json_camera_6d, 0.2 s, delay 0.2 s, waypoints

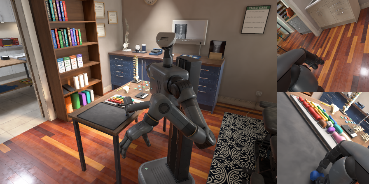R -100 204 1580, -1 90 44, 5 -44 89, 0, tips 16 34 123, 24 56 124, 6 44 72, -13 40 64. L -12 237 727, 1 92 39, 95 -13 29, 96, tips 17 13 122, 29 -106 123, 6 -107 125, -18 -107 121. Base. Camera 833, -1 -92 -39
{"right": {"position": [-0.100, 0.204, 1.580], "rotation": [-0.999, -0.032, 0.043, 0.053, -0.444, 0.895], "gripper": 0.000, "thumb": [0.016, 0.034, 0.123], "index": [0.024, 0.056, 0.124], "middle": [0.006, 0.044, 0.072], "ring": [-0.013, 0.040, 0.064]}, "left": {"position": [-0.012, 0.237, 0.727], "rotation": [-0.315, -0.371, 0.873, 0.949, -0.131, 0.287], "gripper": 0.096, "thumb": [0.017, 0.013, 0.122], "index": [0.029, -0.106, 0.123], "middle": [0.006, -0.107, 0.125], "ring": [-0.018, -0.107, 0.121]}, "base": [0.000, 0.000, 0.000]}

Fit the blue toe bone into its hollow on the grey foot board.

{"right": {"position": [-0.112, 0.172, 1.581], "rotation": [-0.999, 0.008, -0.041, -0.040, -0.437, 0.899], "gripper": 0.000, "thumb": [0.017, 0.042, 0.121], "index": [0.023, 0.049, 0.121], "middle": [0.006, 0.044, 0.068], "ring": [-0.013, 0.040, 0.060]}, "left": {"position": [-0.011, 0.236, 0.727], "rotation": [-0.312, -0.372, 0.874, 0.950, -0.130, 0.284], "gripper": 0.096, "thumb": [0.017, 0.013, 0.122], "index": [0.029, -0.106, 0.123], "middle": [0.006, -0.107, 0.125], "ring": [-0.018, -0.107, 0.121]}, "base": [0.000, 0.000, 0.000]}
